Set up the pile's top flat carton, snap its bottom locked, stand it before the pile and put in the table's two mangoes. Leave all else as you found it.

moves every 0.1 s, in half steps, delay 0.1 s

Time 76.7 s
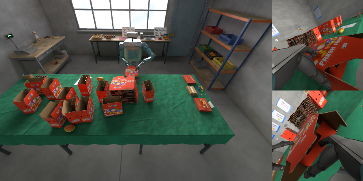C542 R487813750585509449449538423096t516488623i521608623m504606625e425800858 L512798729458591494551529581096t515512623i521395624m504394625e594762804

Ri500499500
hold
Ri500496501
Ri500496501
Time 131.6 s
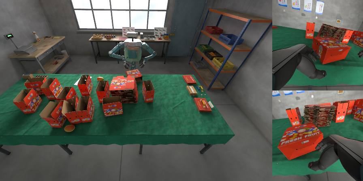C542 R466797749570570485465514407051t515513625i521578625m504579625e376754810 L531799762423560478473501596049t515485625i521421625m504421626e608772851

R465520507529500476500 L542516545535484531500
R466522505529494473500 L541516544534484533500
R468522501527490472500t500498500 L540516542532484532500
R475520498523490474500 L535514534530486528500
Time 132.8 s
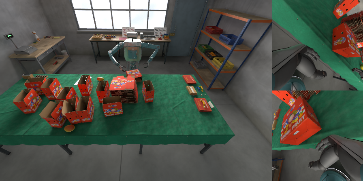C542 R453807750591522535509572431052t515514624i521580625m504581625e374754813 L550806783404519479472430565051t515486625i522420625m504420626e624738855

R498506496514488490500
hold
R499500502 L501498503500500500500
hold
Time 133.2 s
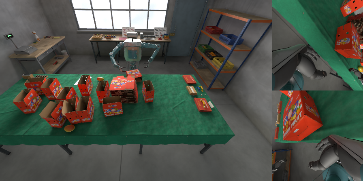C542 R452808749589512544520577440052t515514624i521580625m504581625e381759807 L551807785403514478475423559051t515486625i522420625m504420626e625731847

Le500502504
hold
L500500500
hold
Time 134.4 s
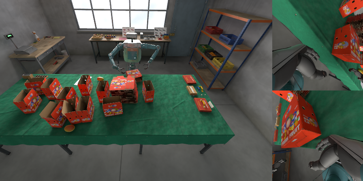C542 R449808733589512544519577440052t515514624i521580625m504581625e379759794 L548807769404514478475423559051t515486625i522420625m504420626e622731835

B561488500
B562488500
B560489500
B555490500
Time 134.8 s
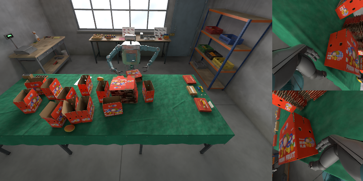C542 R443808706589512544520577440052t515514624i521580625m504581625e373759768 L542807742404514478475423559051t515486625i522420625m504420626e616731808

B549491500
B541492499
B530494499
B519496500
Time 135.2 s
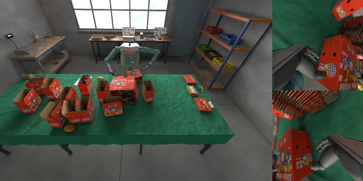C542 R438808685589512544520577440052t515514624i521580625m504581625e368759746 L538807721403514478475423558051t515486625i522420625m504420626e611731786

hold
hold
hold
hold
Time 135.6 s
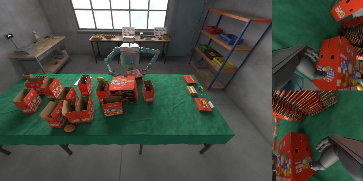C542 R438808683589512544520577440052t515514624i521580625m504581625e367759741 L537807718403514478475423559051t515486625i522420625m504420626e610731781

hold
hold
hold
R521504508 L493508500e496524521
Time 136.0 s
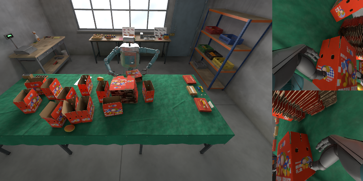C542 R438808683589512544520577440052t515514624i521580625m504581625e367759741 L537807718404514478475423559051t515486625i522420625m504420626e610731781

R543510518 L480516494e495548527
R554512522 L473518490
R563516523 L470518491
R573518527 L469518490
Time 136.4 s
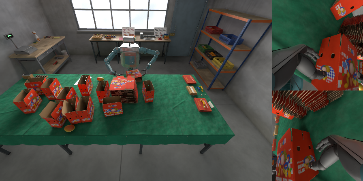C542 R446810686589512544519577440052t515514624i521580625m504581625e368760741 L533810717403514478476423559051t515486625i522420625m504420626e609738784

R570516527 L470514491
R557512522 L475508491
R540508516 L476504492
R527502510 L479502492
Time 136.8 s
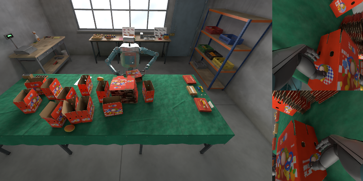C542 R460813691589512544520577440052t515514624i521580625m504581625e371763741 L527813715403514478475423559051t515486625i522420625m504420626e608746784

R513500506 L486500496t500501500
hold
L488498497i499500500
hold
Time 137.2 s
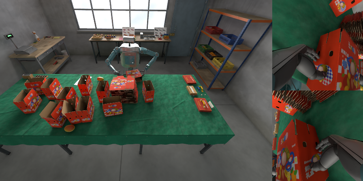C542 R461813691589511544520577440053t513512624i521580625m504581625e372764740 L526813715403514478476423559052t515487624i522420625m504420626e607748784

Rt503502501
R512496507499500502500t504502501 L489496498t500499500
R512484507493500503500 L492486497495502497500
R507470507485500505500t505502500e479474499 L492474495487506494500t501499500
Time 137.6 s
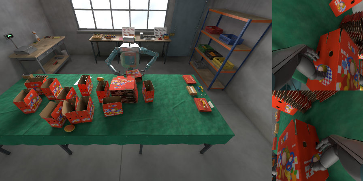C542 R461813692589512544520577439053t513513624i521581625m504581625e372764740 L526812715403514478476423559052t514487624i520420625m504420626e607748784

R505456508475500503500e471466505 L490462489478508491500i501500500
R500448504467502500500t506501500 L487458483471510489500t503501501
R494444501461504502500 L482458477465510488500t504501501
R488446497458504502500 L475458468461510487500i501501501
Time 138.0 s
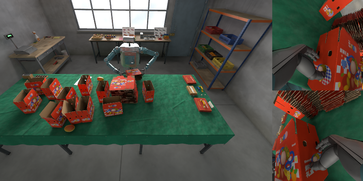C542 R460804692589521541519564426052t514514624i521581625m504581625e366759742 L526806713403517482475435572051t513486624i521419625m504420626e607746785

R484448495457504501500 L471460463459512486500t505502500i501502500
R479454492454504502500t505500501 L467462458457512485500
R477460488454506502500 L463464453457510485500t505502500i500502500
R472466485453508504500t505500501 L458468450455510486500
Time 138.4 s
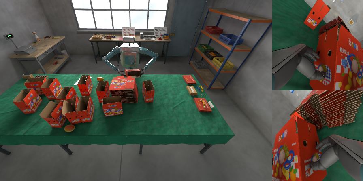C542 R454794689589533530516537409052t514514624i521580625m504581625e359754748 L521799705404523485477462590052t514487624i521420625m504420626e606752785

R470474484451508502500 L455474448453510485500t506501501
R469482481450508501500t506501500 L454478445454510483500
R469490478451510502500 L451482443454508483500
R467498477451512502500 L448488444453508485500t506501501
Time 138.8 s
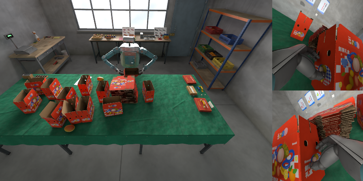C542 R446789684590542511511504401052t515513624i521580625m504581625e354754755 L515794694406529484482495598052t514487624i521420626m504420626e600762780

R468506475452510501500 L447494445453506485500t507501501i501500500
R468514475454512502500 L449498447456506484500
R470520476457512501500 L447502448457504485500t507500500
R473524476460512501500 L449506449458504488500
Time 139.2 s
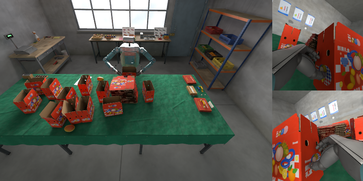C542 R437789678589545490504471404052t515513624i521581625m504581625e357767766 L506794682409535478488529595052t514487625i521421625m504420626e591773773

R473530479461512499500t507501501i501499501 L453512454461504490500i501499500e429558474
R475534480463512498500 L456514458464502489500
R479536480467512500500 L457518463469502490500
R485532483472510499500 L461516468472502492500
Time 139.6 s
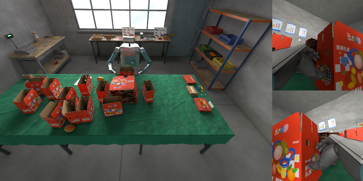C542 R429795672587540471497446416052t515514625i521580626m504581625e372785774 L499797672412536471494554584052t515487624i521420625m504420626e579783766

R491528485479508499500 L467516474479500496500
R494524487t506501500i501500499 L471516482487500499500t506499500i501499500
R500522488496502500500 L477520488t507499500
R504520493 L482518496
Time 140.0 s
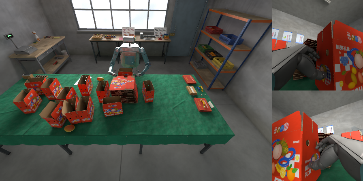C542 R425800668585536462493436423052t515513625i521580625m504581625e383791774 L495800666413536467498564577052t515487624i521420625m504420626e568788762

hold
L489504503
Rt506501499
R512500500499498497500 Li499500500
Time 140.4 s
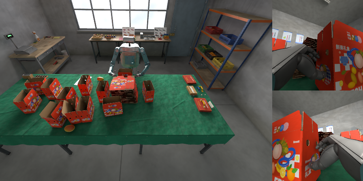C542 R424802668585536462493436423052t515513625i521580625m504581625e385792773 L494802665413536467498564576052t515487624i522419625m504420626e566789761

hold
Rt506501500
Ri500499501
R512508503497500498500t506501501 L491506504499500502500
R511516505494500499500 L491514506496500502500
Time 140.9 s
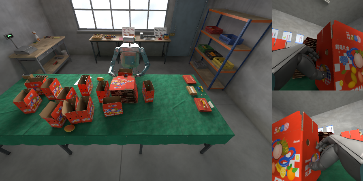C542 R424802667585536463493436423052t516513624i521581625m504581625e385792773 L494802665413536467498564576052t515487624i521419625m504420626e566789761

R511520505 L490518508i501500501
R512516503497500498500i500499500 L490516505498500503500
R513512501t505501501 L491512504
R512508500 L491508504499500502500i501500500
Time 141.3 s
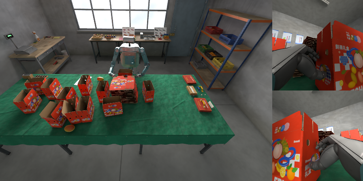C542 R424805668585535461493434425052t515513624i521580626m504581625e388793773 L494805666413535466498566575052t515487624i521420626m504420626e564790762

hold
Ri501499499
R512502500
Rt505501500
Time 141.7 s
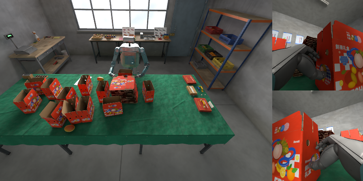C542 R424806668585535461493434425052t515513625i521580626m504581625e388793772 L494806666413535466498567575052t515486624i521419626m504420626e563790762

hold
Li501501499
Ri500500501e524508499
Re544514497 Lt506500501
R512500500e554516496
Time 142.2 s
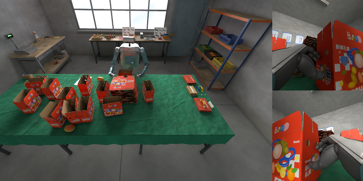C542 R424806668585535461493434425052t515513625i521580625m504581625e389793772 L494806666413536466498566575052t515487624i522420625m504420626e563790762

Rt506501500e556514493
R509500501t506496500i500505500m500504500e549510493 L492502505t506504501i500495501m500495500
R503502502t506489499i500513499m500510500e528506494 L498502503t506511500i500488501m500490500
R497502501t507481499i500520499m500515500 L503502502t507520499i500480500m500485500
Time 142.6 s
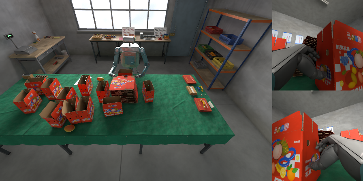C542 R424806668585535461493434425053t515513624i521580626m504581625e399796771 L494806666413536466498566575053t516487625i522420625m504419626e563790762

R493502500t506475498i500519499m500517500 L506502501t506523498i499482499m500483500
R483498501501502498500t504476497i500513499m500516500 L513498501502498501500t503527493i499487498m500484499
R463484503506510499500t499485497i500506499 L532490501504498500500t498516495
R446468507512518500500t495498500 L547478501507498497500t494503499
